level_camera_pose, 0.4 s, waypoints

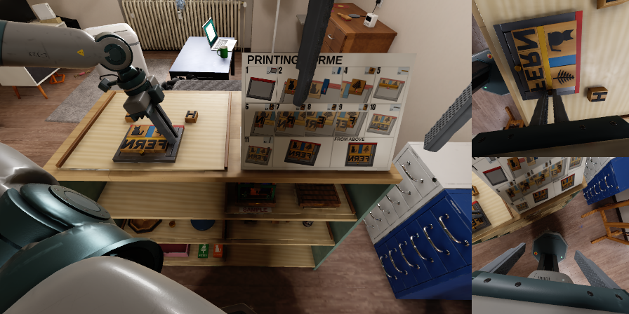R 139 138 196, 0 100 0, 83 0 -56, 128. L -191 431 483, 30 96 0, 1 0 100, 12. Base. Camera 471, 0 73 68, 100 0 0
R535535299500600500583500444128 L452608371530596500501500600012 B500500500

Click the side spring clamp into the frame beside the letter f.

L453608371528596500501500600027
